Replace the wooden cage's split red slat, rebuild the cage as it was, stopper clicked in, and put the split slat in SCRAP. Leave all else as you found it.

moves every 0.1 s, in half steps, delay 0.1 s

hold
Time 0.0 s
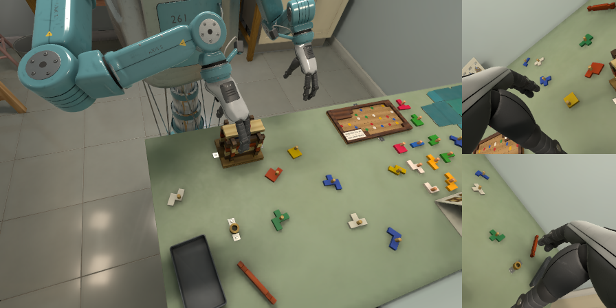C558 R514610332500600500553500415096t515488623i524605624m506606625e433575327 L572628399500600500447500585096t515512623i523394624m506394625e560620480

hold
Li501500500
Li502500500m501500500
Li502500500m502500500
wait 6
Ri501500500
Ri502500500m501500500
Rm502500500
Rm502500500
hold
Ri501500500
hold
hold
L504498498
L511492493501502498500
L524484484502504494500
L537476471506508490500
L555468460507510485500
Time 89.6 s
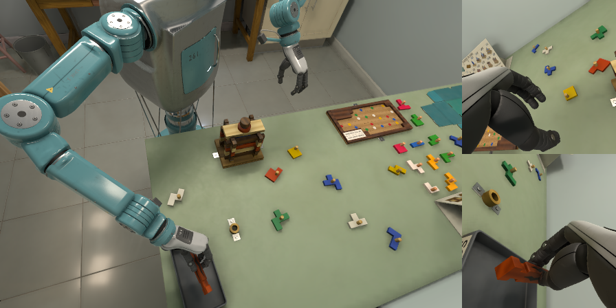C558 R496666261513589457599484497000t496543621i523549625m509560630e412594315 L565630401500600500431500572049t515485624i524421625m506421626e575564486

R490510484499500502500
R497506495
hold
R500500500
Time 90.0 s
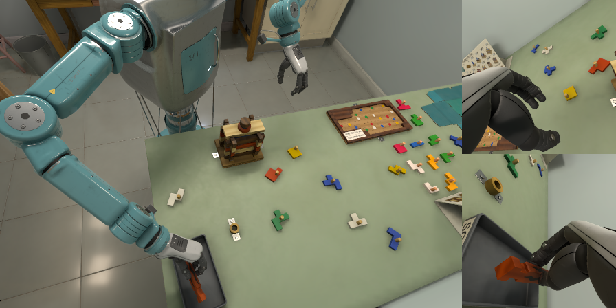C558 R494668258512589456599485497000t496543621i523549625m509560630e413595315 L565630401500600500431500572049t515485624i524421625m506421626e575564486

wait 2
R502510501
R503522503499498502500
R503538503499496502500
R503548503499496502500
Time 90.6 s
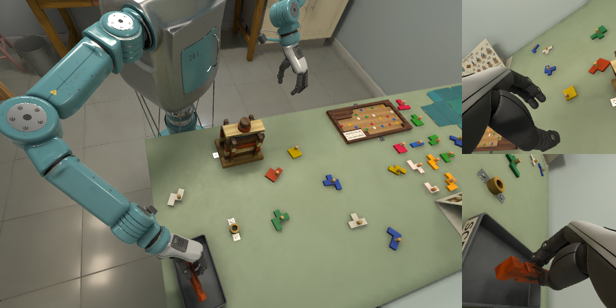C558 R494670258512589456599485498000t496543621i523549625m509560630e414595315 L565630401500600500431500572049t515485624i524421625m506421626e575564486

R502550501
R500544500
R500532500
R500520500t510511498i499495498m498489496
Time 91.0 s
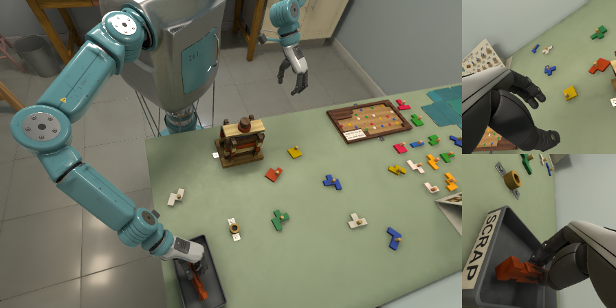C558 R495680259513589456599486500000t496543621i523549625m509560630e417600314 L565630401500600500431500572049t515485624i524421625m506421626e575564486

Rt503504500i499498500m499496499
R500504500t500499500i500501500m500501500
Rt501498500
Rt502498500i500502499m500502499
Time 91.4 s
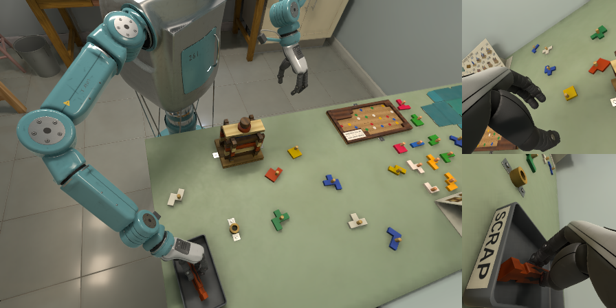C558 R495682259513589456599486500000t494542621i523550625m509561630e418603314 L565630401500600500431500572049t515485624i524421625m506421626e575564486

Rt502498500i500503500m500502499
Rt505494501i501507500m499505498
Rt511488503i500513501m499507497
Rt516483503i500516500m498508496
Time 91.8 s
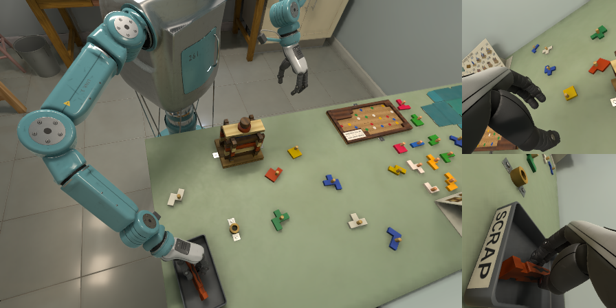C558 R495682259513589456599486500005t497539621i524553625m509564629e418603314 L565630401500600500431500572049t515485624i524421625m506421626e575564486

Rt513483502i500517500m499509497
Rt508490501m499506499
Rt504495500
hold
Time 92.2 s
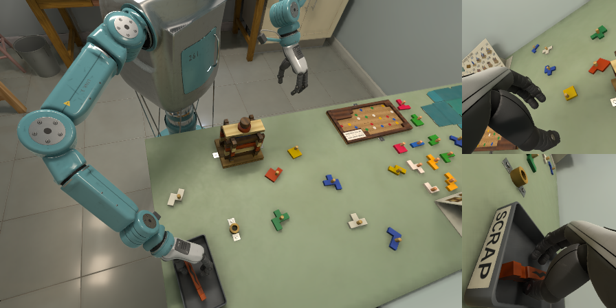C558 R495682259513589456599486500038t512520624i524572625m507574625e418603314 L565630401500600500431500572049t515485624i524421625m506421626e575564486

Rt502499500
Rm500499500
Rt502500501
R500498500
R500490500
R500480500
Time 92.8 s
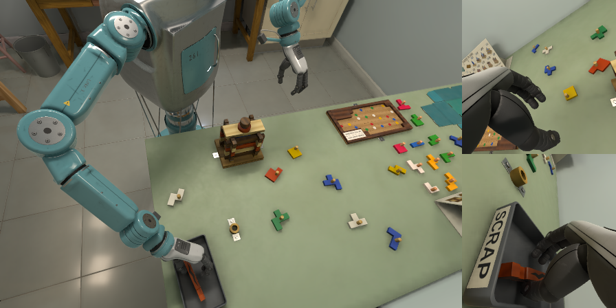C558 R495682259513589456599486500039t515520624i524574625m507574625e418602314 L565630401500600500431500572049t515485624i524421625m506421626e575564486

R499460502
R497442503e480460502
R490426505t499500500e468458507
R484416510
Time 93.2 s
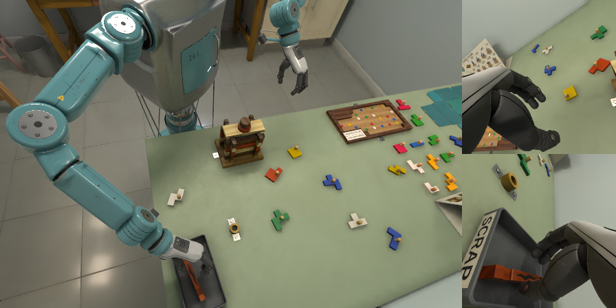C558 R494675259513589456599486500040t516519625i524574625m507574625e415597314 L565630401500600500431500572049t515485624i524421625m506421626e575564486

R477408515
R473408516
R476420516
R478440513
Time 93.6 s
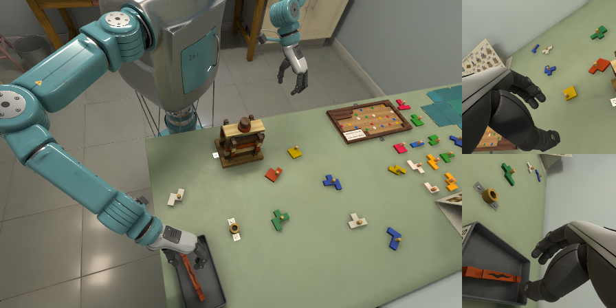C558 R490656262512589456599486500040t515519625i524574625m507574625e405592319 L565630401500600500431500572049t515485624i524421625m506421626e575564486

R484466510
R489486507
R496496505
hold
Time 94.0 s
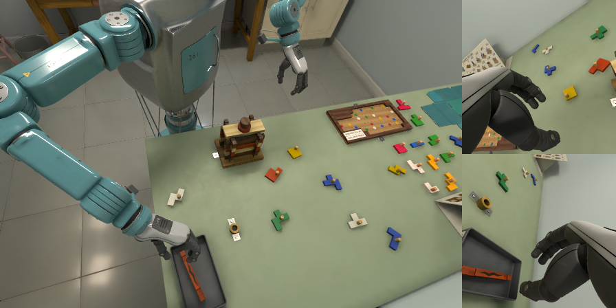C558 R486648264512589456599486500040t515519625i524574625m507574625e399590322 L565630401500600500431500572049t515485624i524421625m506421626e575564486

R500500500
hold
hold
hold
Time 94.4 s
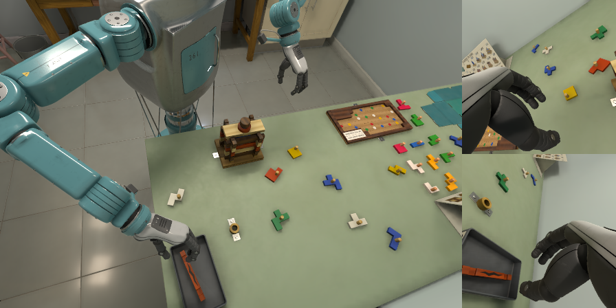C558 R486648264512589456599486500040t515519625i524574625m507574625e399590322 L565630401500600500431500572049t515485624i524421625m506421626e575564486

hold
hold
hold
hold
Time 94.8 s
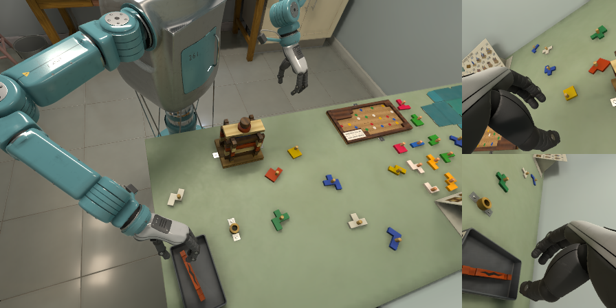C558 R486648264512589456599486500040t515519625i524574625m507574625e399590322 L565630401500600500431500572049t515485624i524421625m506421626e575564486

done
